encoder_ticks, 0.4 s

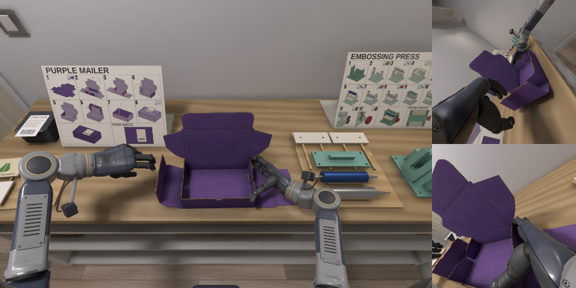R joints 62 1 -45 85 74 -67 -4, 468 -97 60, 1 96 -29, 99 -4 -10, 96, tips 18 -38 105, 21 129 107, 4 131 108, -13 131 104, -30 124 84. L joints 78 28 -61 96 84 -83 -84, 457 220 124, 39 -30 -87, -21 89 -40, 49, tips 15 -15 124, 23 -79 125, 6 -79 125, -10 -40 66, -22 -39 60. Torso joints 601. Base. Head 0 50. Camera 108 0 658, 64 0 -77, 0 -100 0
2755,2056,1532,3014,2894,1283,2008,96,18,-38,105,21,129,107,4,131,108,-13,131,104,-30,124,84,2934,2362,1355,3144,2999,1098,1092,49,15,-15,124,23,-79,125,6,-79,125,-10,-40,66,-22,-39,60,601,0,0,2048,2048,2616

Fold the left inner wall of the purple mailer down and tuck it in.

2755,2056,1531,3003,2903,1285,1990,96,11,-36,106,21,126,109,4,129,108,-13,131,105,-30,125,83,2915,2339,1351,2979,3067,1096,822,50,15,-15,124,23,-80,125,6,-79,125,-10,-40,66,-21,-39,60,600,0,0,2048,2048,2616
